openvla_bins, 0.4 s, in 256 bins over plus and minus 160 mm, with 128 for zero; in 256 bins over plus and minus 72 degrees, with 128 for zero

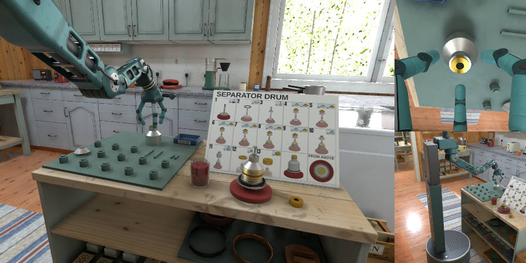R -194 -39 951, -2 96 28, -65 20 -73, 68, tips 0 -42 152, 37 21 152, -36 21 152. Base. Camera 340, 3 -96 -28

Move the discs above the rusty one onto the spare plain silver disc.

147 105 102 128 132 129 116 128 128 128 128 128 128 128 128 128 128 128 128
